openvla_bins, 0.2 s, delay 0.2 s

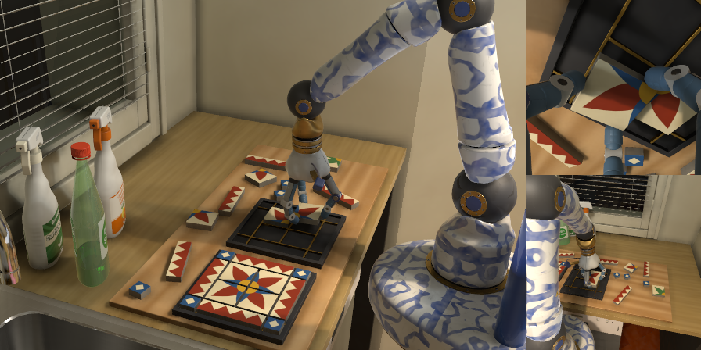R 95 73 1332, 5 86 50, -94 -13 31, 59, tips 0 -35 146, 34 19 147, -34 20 147. Base. Camera 725, 4 -89 -45

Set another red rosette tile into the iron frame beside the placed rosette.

128 129 128 128 129 128 80 128 128 128 128 128 128 128 128 128 128 128 128
